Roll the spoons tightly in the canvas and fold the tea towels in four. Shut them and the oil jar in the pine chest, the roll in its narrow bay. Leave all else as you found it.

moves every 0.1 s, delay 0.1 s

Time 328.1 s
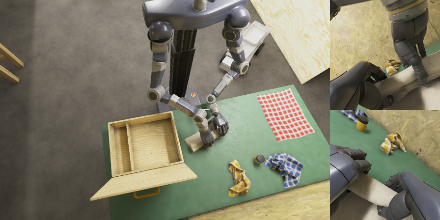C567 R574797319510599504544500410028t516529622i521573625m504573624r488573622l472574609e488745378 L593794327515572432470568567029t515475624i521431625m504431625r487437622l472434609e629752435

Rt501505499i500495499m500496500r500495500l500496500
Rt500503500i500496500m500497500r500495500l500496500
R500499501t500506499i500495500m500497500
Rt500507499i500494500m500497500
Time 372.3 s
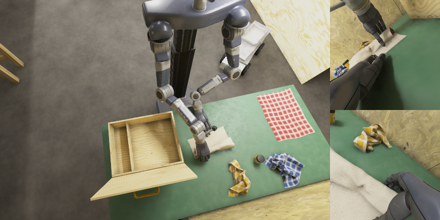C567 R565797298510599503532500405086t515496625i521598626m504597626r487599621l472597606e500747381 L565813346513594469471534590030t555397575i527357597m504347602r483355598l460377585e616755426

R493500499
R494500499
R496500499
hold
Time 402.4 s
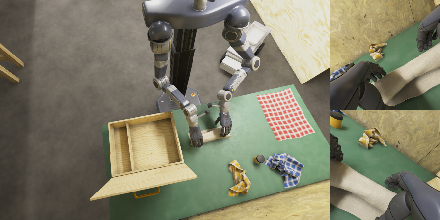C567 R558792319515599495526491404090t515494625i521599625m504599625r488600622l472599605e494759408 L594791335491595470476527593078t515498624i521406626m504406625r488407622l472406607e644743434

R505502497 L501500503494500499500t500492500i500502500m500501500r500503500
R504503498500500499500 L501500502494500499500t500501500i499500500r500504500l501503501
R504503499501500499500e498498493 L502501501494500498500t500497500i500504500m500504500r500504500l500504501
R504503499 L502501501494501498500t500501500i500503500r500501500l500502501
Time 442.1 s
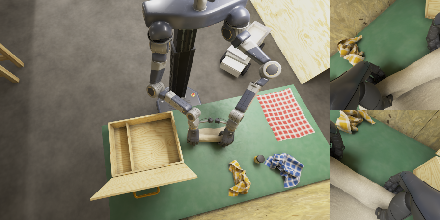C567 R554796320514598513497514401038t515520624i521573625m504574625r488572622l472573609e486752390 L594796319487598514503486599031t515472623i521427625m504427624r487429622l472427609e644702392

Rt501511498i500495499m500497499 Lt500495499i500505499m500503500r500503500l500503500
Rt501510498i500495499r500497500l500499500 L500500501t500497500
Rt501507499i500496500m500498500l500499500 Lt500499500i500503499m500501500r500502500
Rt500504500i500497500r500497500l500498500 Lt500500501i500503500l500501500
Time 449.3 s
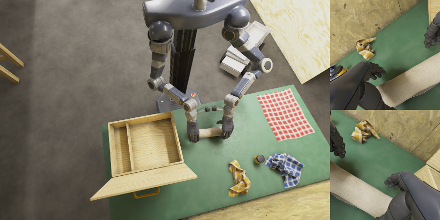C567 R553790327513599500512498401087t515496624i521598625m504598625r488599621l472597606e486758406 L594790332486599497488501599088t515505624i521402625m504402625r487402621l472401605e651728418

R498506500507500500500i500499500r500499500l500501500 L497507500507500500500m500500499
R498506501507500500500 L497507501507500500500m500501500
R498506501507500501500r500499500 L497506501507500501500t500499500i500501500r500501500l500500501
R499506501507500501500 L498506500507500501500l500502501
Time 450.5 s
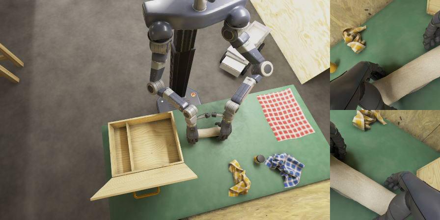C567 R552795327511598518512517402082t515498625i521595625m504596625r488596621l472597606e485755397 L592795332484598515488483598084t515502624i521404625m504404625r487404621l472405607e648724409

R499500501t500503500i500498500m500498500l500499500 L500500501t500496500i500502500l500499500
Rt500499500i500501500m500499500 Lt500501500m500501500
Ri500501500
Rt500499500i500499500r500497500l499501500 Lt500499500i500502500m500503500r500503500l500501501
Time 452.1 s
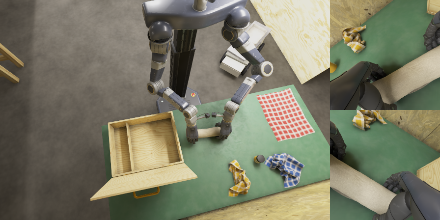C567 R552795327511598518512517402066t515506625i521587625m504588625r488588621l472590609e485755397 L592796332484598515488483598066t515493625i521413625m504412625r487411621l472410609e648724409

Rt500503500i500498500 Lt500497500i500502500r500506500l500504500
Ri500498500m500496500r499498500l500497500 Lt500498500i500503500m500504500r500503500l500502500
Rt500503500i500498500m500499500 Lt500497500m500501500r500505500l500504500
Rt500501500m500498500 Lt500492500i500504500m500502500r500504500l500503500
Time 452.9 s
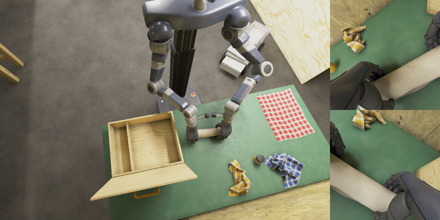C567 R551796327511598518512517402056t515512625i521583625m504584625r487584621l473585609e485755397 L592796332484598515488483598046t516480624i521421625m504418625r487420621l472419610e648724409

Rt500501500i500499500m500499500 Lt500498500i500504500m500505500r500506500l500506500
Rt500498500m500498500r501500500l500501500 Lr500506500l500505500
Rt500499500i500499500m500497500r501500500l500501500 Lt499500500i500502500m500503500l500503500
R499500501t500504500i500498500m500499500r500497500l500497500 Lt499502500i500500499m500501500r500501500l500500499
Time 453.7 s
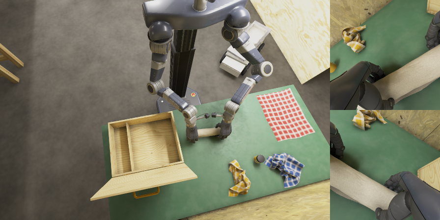C567 R551796327512597519512518402043t515520624i521577625m504581625r487577621l473578609e485755397 L592796332484598515488483598045t515483624i521423625m504422625r487424622l472421609e648724409

Rt500502500i500497500m500497500r500495500l500496500
Rt500501500 Lt500499500r500503500l500503500
Rt500499500i500499500r500499500l500499500 Lt500494500i500502500m500501500r500506500l500506500
Rt500497500i500501500r500502500l500503500 Lt500490500i500505500m500503500
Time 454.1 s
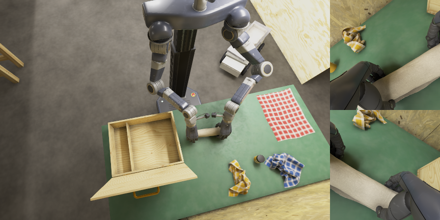C567 R551796327512597519512517402039t515522624i521574625m504577625r487573622l473574609e485755397 L592796332484598515488483598049t515485624i521421625m504421625r487422622l472420609e648724409

R500500501t500495500i500502500r500504500l500505500 Lt501488499i500506500
Rr500504500l500505500 Lt501490498i500506499m500504499r500503500l500503500
Lt500494499m500504499r500504500l500504500
R499500501t500501500i500498500m500497500r500498500l500499500 Lt500498500i500503500r500504500
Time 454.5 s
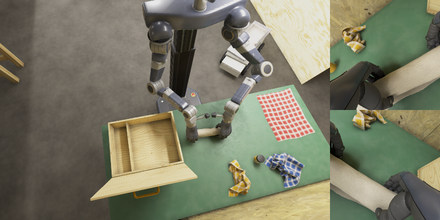C567 R551796327512597519512517402043t515518624i521576626m504577625r487576622l473578609e485755397 L592796332484598515488483598035t516475623i521426625m504424625r487426622l472425609e648724409

Rt500505500i500497500m500499500r500494500l500494500 Lt500501500i500501500r500502500l500501500
Rt500510499i500495499m500498499 L500500501t500505501i500499501m500500501r500498500l500498500
Rt501513498i500494499m500497499r500495500l500495500 Lt500507501i500498501m500499501r500496500l500496500
Rt500509498l500497500 Li500498500
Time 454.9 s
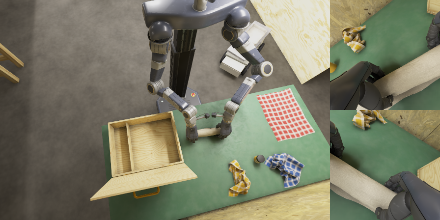C567 R551796327512597519512517402037t515522624i521573625m504576625r487572622l472574609e485755397 L592796332484598515488483598035t515476624i521427625m504426625r487428622l472426609e648725409

Rt500506499r500497500 Lt500501501i500501500r500501500l500501500
Rt500503500i500498500m500498500l500498500 Lt500494499i500503499m500502499r500506500l500506500
Rt500502500r500497500 Lt500489498i500506499m500503499
R500500501t500503500 Lt501487497i500506499m500503499
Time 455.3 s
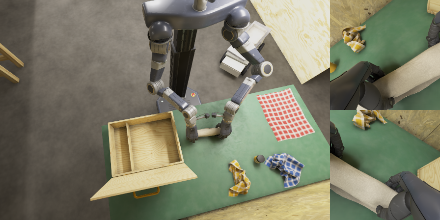C567 R551796327512597519512517402034t515523624i521571625m504574625r487571622l472571609e485755397 L592796332484598515488483598037t515479624i521427625m504426625r487428622l472427609e648725409

Rm500498500l500499500 Lm500502500r500502500
Lt500497500m500502500r500502500l501502500
Rr500498500l500499500 Lt500501501i500501500r500503500
Lt500502501
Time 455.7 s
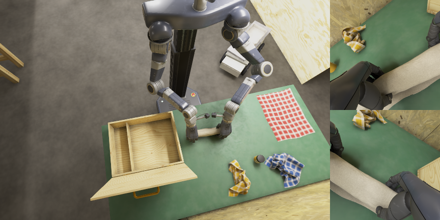C567 R551796327512597519512517402035t515522624i521571625m504574625r487569622l472570609e485755397 L592796332484598515488483598024t516469622i521432625m504429625r487431622l472430609e648725409

Lr500503500l500502500
Ri500498500 Lt500501500
Lt500502501i500499501
hold
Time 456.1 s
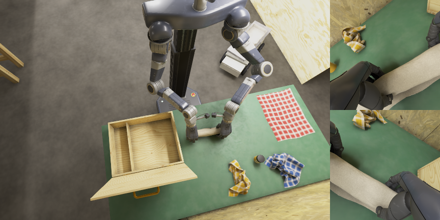C567 R551796327512597519512517402035t515522624i521571625m504574625r487569622l472570609e485755397 L592796332484598515488483598025t515471623i521433625m504430625r487434622l473433609e648725409

R499500501499500500500r500498499l500499500
R499500501496500499500 L499500502496500500500i500501500m500501501r500502500l500501500
R499499502492500499500t500503500 L499499503492500499500
R500498503489500499500t500502500i500499500 L499498503490500499500t500499500
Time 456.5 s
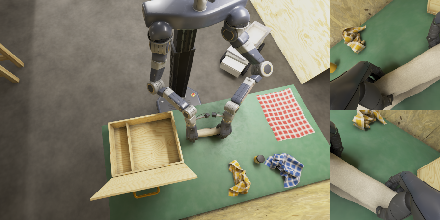C567 R551796327512598517512515402035t515522624i521571625m504573625r487568622l472569609e485756399 L592796332484598513488485598028t515473624i521432626m504430625r487434622l472433609e648725410

R500499503489500499500 L500498502489500499500i500501500r500502499l500501500
R500499502490500499500 L499499502489500499500m500501500
R499499501490500499500 L499499502490500499500i500501500l500501500
R499499501488500498500 L499499502489500498500t500498500r500502500l500501500e498512517
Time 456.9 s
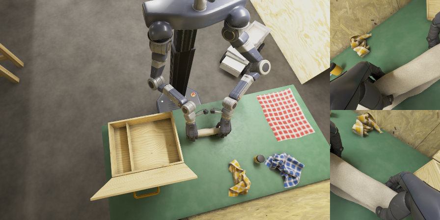C567 R551796327514599499512498401035t515522625i521571625m504573625r487568622l472569609e487759411 L592796332486599496488503599027t515473625i521433625m504431626r487436622l472435609e648732419

R500499503488500498500 L500499503488500498500l500501500
R500498504487501498500 L500499504488500499500i500501500m500501500l500501500
R499498503487501499500 L499498503487500499500l500501500
R499499503487500499500 L499498503487500498500i500501500
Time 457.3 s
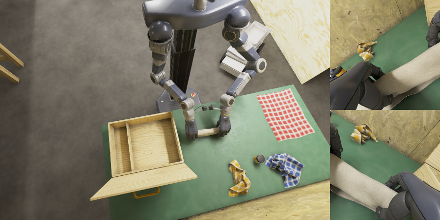C567 R552795327517597481511479403035t515522625i521571625m504573625r487568622l472569609e491760425 L592795332488597478489520597025t515473625i521433625m504432625r487437622l472436609e646739429

R499499503487500498500 L499499503487500498500t500498500i500501500r500502500l500501500
R498499503487500498500r500498500 L499499503487500499500m500501500
R498499503486500499500e518495529 L500499503487500499500e480519530
R498499503486501499500 L500498503486500498500t500497499i500501500r501502499l500501500
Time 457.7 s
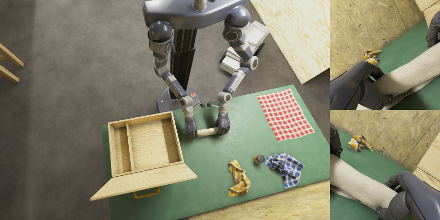C567 R551795327519592465511463408035t515522625i521570625m504573625r487568622l472569609e496759435 L592795332490592462489537592024t515473625i521434626m504433625r487438622l472437609e641746439

R499498504487501498500 L500498504487499498500m500501500e472518530
R499498504489500498500e534488524 L499499503489500498500
R498501504491499499500e551481522 L499499502491500498500i500501500
R499500503492499500500e575470515 L500499502491500499500
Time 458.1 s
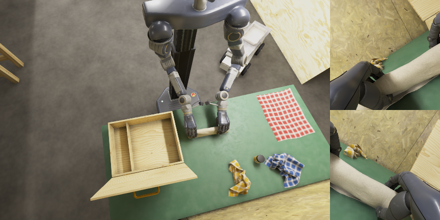C567 R551794328521583447509445417034t515522625i521570625m504573625r487567622l472569609e513753450 L592794333493583444490555583022t515471624i521435626m504434625r488439621l472438609e627754453

R501498502491500499500l500499500e579464503 L500499503490500499500e481506514
R502497501489500498500 L500499503490500498500
R499497501490500499500m500499500 L498499502492500499500
R498498501495500500500 L498498501495500500500
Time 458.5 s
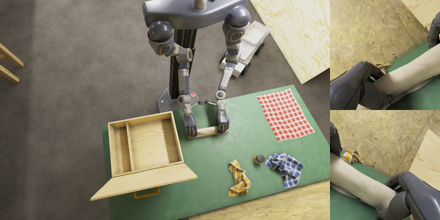C567 R552794328522575438509435424034t515522625i521570625m504573625r487567622l472568609e536743450 L592794333494575435491565576022t515471624i521435626m504434625r488439621l472438609e622756457

hold
hold
L499499501
hold
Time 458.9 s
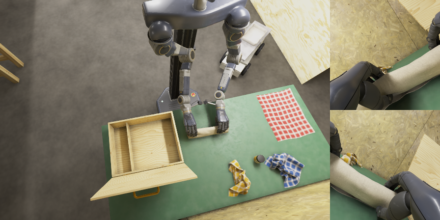C567 R551793328522573435509432427033t515523625i521570625m504572625r487566622l472568609e538741449 L592793333494572431491568573022t515471624i521435626m504434625r488439621l472438609e624755456

hold
R499499502501500500500 L499499502502500500500t500499500r499500500l500499500
R498499503503500500500e498500503 L499499504503500500500t500501500i500499500r500497500l500497500e501499502
R498499503504500500500r501500500l500501500e495502504 L499498505504500500500t500504500i500495500m500496500r500491500l500491500e505498501
R498499503504500500500t500500499i500501500r500503500l500503500 L500498505504500500500t500501500i500498500m500499500r500495500l500494500e506498501
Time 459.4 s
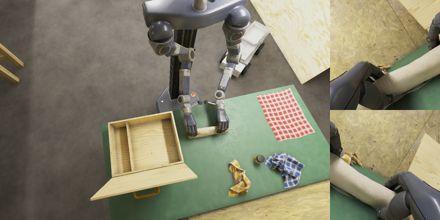C567 R551793329522574436509434426033t515523625i521570625m504572625r487566622l472568609e537741450 L592793334494574433491566574022t515472624i521435626m504434625r487438621l472437609e624755457

R498499503504500501500t500497500i500503500m500502500r500507500l500508500 L500498505504500500500t500507500i500494500m500494500r500491500l500491500e504498501
R498499504504500501500t500498500i500502500m500501500r500506500l501506500 L500499505504500500500t500503500i500499500m500499500r500498500l500498500e504498501
R498500505505500500500t500496500i500504500m500503500r500506500l501506500e472514507 L499499504504500501500t500508500i500493500m500493500r500493500l500493500e505498500
R497499504504500500500t500499500i500502500m500501500r500502500l500502500e456521505 L499499505505500501500t500501500i500499500m500499500r500499500l501499500e506498499
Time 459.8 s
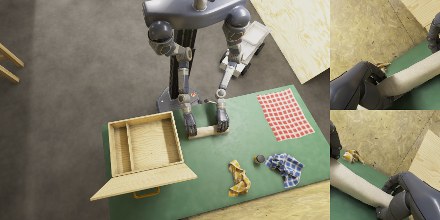C567 R551793330521579442510439421037t515521624i521572625m504573625r487573622l472575609e528746453 L592793336493579438491561579033t515477624i521430626m504430625r488429621l472428609e627754457

R495500505504501501500t500496500i500504500m500503500r500504500l500504500 L499498505504500500500t500505500i500494500m500494500r500494500l501494500
R496500505504501501500e436523493 L499498505504500500500
R500497502504500500500t500496500i500503500m500504500r500504500l500504500e444518485 L498498504504500500500t500505500i500495500m500495500r500495500l500495500
R502496502504500500500e465510487 L499499504505500500500r500497500
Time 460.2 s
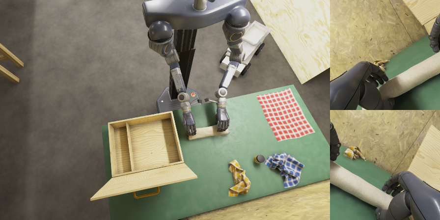C567 R549793332520582446509444418043t515518624i521576625m504576625r487576622l473578609e509753453 L592793338493582443490556582042t515482624i521425626m504424626r488424622l473422610e630753457

R502498505505500501500t500497500i500503500m500503500r500503500l500503500e483504493 L499499505505500501500t500503500i500497500m500497500r500497500l500497500
R500499506505499501500 L500499506505500501500
R500498506505499501500t500497500i500503500m500503500r500503500l500503500 L500498506505500500500t501503500i500496500m500497500r500497500l500496500
R499499506505500501500 L499498505505500500500
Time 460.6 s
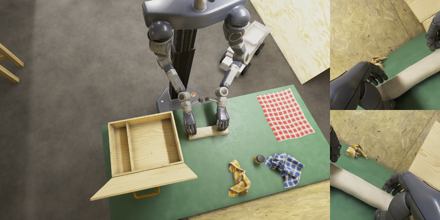C567 R550793334520585452510450414049t515515624i521579625m504579625r487580622l472582609e499756449 L592793340492586449490550586050t514485624i521421626m504421626r487420622l473419610e634750455

R498498504505500501500t500495500i500505500m500505500r500505500l500504500 L499498505505500501500t500505500i500495500m500495500r500495500l500495500
R499497503506500501500l500504500 L499497503506500501500t500504500
R500496502507500501500t500494500i500506500m500505500r500505500l500505500 L499496502507500501500t500506500i500495500m500495500r500494500l500496499
R499496501508500500500m500504500r500504500l501502500 L499495501507500501500i500496500m500496500l500497499
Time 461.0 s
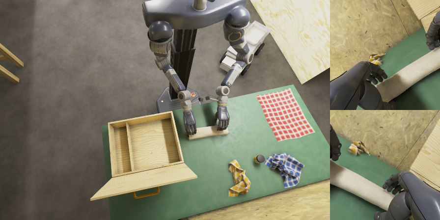C567 R550792335519589459511457410058t515510624i521584625m504584625r487584622l472587609e496757447 L591792342491590457489542590059t515490624i521416626m504416626r487416622l472413610e639747451

R499496501508500500500t500494500i500505500m500505500r500505500l500504499 L499496501507500500500t500506500i500495500m500495500r500495500l500496499
R499496502507500501500i500504500m500505500r500505500l500504499 L499496502508500500500t500505500i500495500m500495500r500496500l500496499
R500495502507500501500t500494500i500505500m500506500r500506500l500505498 L499495502508500501500t500506500i500494500m500494500r500494500l500496498
R500495501507500501500t500495500i500505500m500505500r500505500l500504498 L499495501507500501500t500505500m500495500r500495500l500496498
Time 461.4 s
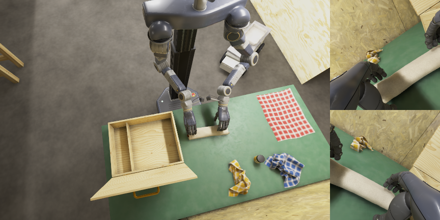C567 R550791336518594470511468406070t515504624i521589626m504589625r487590622l472591609e494758442 L591791343490594467489532594070t515496624i521411626m504411626r487410622l472408608e644744444

R500495501507500501500t500495500i500505500m500504500r500504500l500505498 L500494500507500501500t500504500i500496500m500496500r500496500l500496498
R500492498506500501500i500503500 L504489498506500500500
R501489496506500502500t500498500i500502500m500502500r500502500 L507485497505499499500t500502500i500498500m500498500r500498500l499495498
R501488495506499502500l500502499 L508484496505498499500r500498500
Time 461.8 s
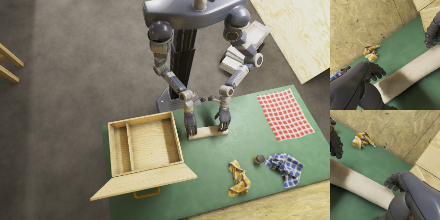C567 R550788336516597480511478403081t515498624i521595626m504595625r487595622l473595607e493759435 L592788343489597477488522597081t515501624i521405626m504405626r487405622l473407608e648739438

R501488495505499502500t500498500i500502500m500502500r500502500l500502499 L508484496505499500500t500502500i500498500m500498500r500497500l499495498
R502488496505500502500m500502500 L508484496505499500500r500498500
R502488496505500502500t501498500i500502500m500502500r500502500 L508484496505498499500t500502500i500498500m500498500r500498500
R501488496505499501500 L507484496505498499500
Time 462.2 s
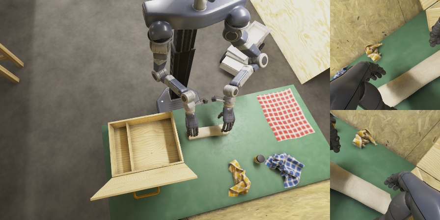C567 R551783334513599489513487402086t514496624i521597626m504597625r487597622l473597606e491760421 L596780341490598486486513598086t515503624i521403626m504403626r487402622l472402606e653733431

R501490496505499501500m500501500 L506486496504499499500
hold
hold
hold
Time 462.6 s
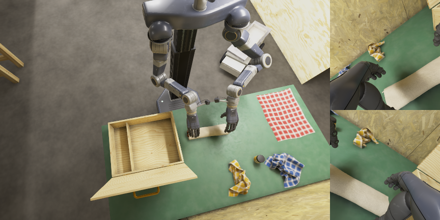C567 R551780333511599494514493401088t515495624i521598626m504598625r487598622l473597606e491760415 L598776339491599490485508598088t515505624i521402626m504402626r487401622l472402606e654730428

hold
R498499501 L504500501t500493500i500505500m500506500r500506500l501505502e504496501
L510502501501499501500t500488500i500511500m500511500r500512500l501510504
R498499500 L516503502t500489500m500511500r500512500
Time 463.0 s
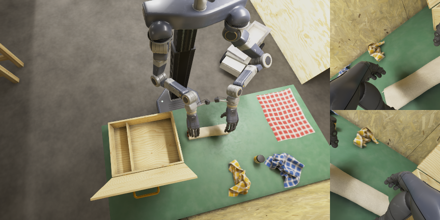C567 R551780333511599494514493401088t515495624i521598626m504598625r487598622l473597606e491760415 L599776339491599490485509598085t515503625i521403626m504403626r487402622l472403606e654730428

R498499500501499500500 L519504502502498500500t500489500i500510500m500512500r500512500l500509502
R497499500 L521504503502498500500t500496500i500509500m500505500r500505500l500505500
R497499499 L520505502502498500500t500497500i500503500m500505500r500505500
R497499499500499500500 L518507502502498501500t500497500i500503500r500502500l500502499
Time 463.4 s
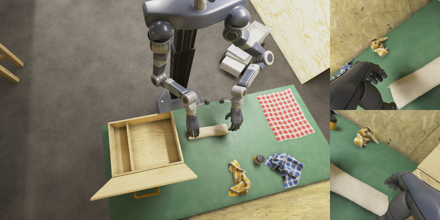C567 R550780333511599496515494401088t515495624i521598626m504598625r487598622l473597606e491760415 L607778340491599492482506598058t515490625i521417626m504417626r487417622l473415610e657728432

L516509501501498501500t500498500l500502500e504496505
R497499500501499500500 L512512501501498500500t500493499i500504499m500503499
R497499500 L508515501502498500500t500499500i500501500m500501500
R497499499500499500500 L503518500502498500500
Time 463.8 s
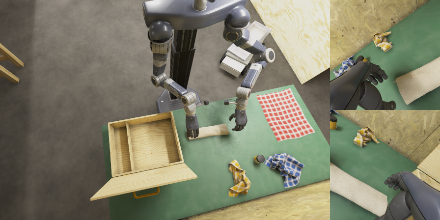C567 R550780332511599496516495401088t515495624i521598626m504598625r487598622l473597606e491760414 L614782340490599494479503598052t515487624i521420626m504420626r487419622l473417609e658727435

R498499499500499500500 L500520500502498500500i500499500m500499500
R497499500501499500500 L498520500
R497500500501499500500 L496519499501499500500
L495516499
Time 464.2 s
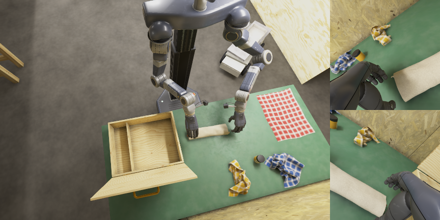C567 R549779332511599498518496402088t515495624i521598626m504598625r487598622l473597606e490760414 L615792340490599497477500597052t515487625i521420625m504420625r487419622l473417609e655731434

R498499500500499500500 L496511500
L498505501
L499501501
hold
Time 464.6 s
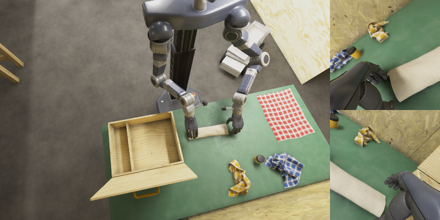C567 R548779331511599498519496402088t515495624i521598626m504598625r487598622l473597606e490760414 L614796340490599498476500597052t515487625i521420625m504420625r487419622l473417609e653733434

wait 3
L499499500
Le502497497
hold
hold
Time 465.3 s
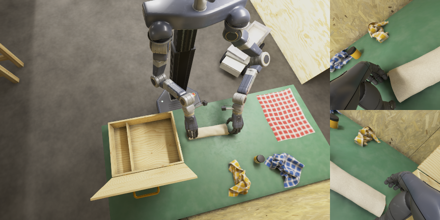C567 R548779331511599498519496402088t515495624i521598626m504598625r487598622l473597606e490760414 L614796339490599498476500597052t515487625i521420625m504420625r487419622l473417609e654733433

L499499501
hold
L498499500
L496499500
L495500500
L494499500
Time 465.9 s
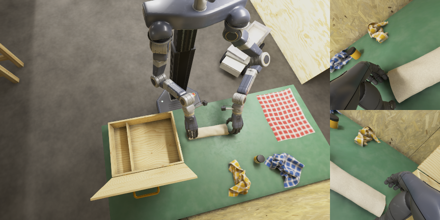C567 R548779331511599498519496402088t515495624i521598626m504598625r487598622l473597606e490760414 L613796339490599498476500597052t515487625i521420625m504420625r487419622l473417609e654733433

L494499500
L494499500
L494499500
L494499500
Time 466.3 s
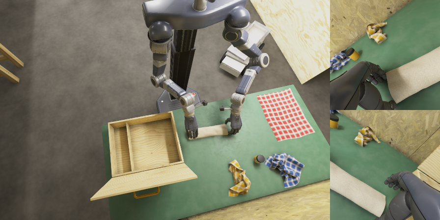C567 R548779331511599498519496402088t515495624i521598626m504598625r487598622l473597606e490760414 L611796339490599498476500597052t515487625i521420625m504420625r487419622l473417609e653733432

L493500500
L493500500
L494499500
L494499500
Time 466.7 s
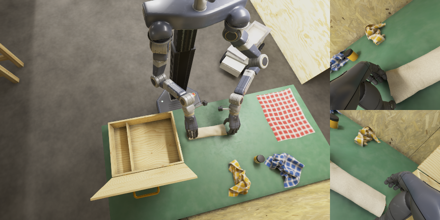C567 R548779331511599498519496402088t515495624i521598626m504598625r487598622l473597606e490760414 L608796338490599498476500597052t515487625i521420625m504420625r487419622l473417609e651734431

L494499500
L494500500
L493500500
L493499500
